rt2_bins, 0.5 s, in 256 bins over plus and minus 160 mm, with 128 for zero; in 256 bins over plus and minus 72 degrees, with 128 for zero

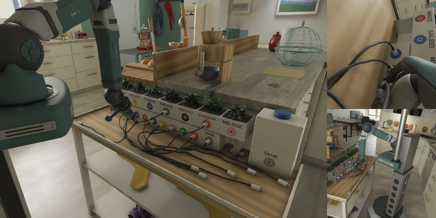R 437 328 43, 57 -13 -81, 11 99 -8, 0, tips 19 40 105, 19 54 107, 7 44 65. Base. Camera 143 -571 504, 40 83 -39, 90 -44 -1

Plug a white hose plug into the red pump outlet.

0 124 124 148 128 127 128 255 128 130 126 128 125 126 128 129 127 128 128 128
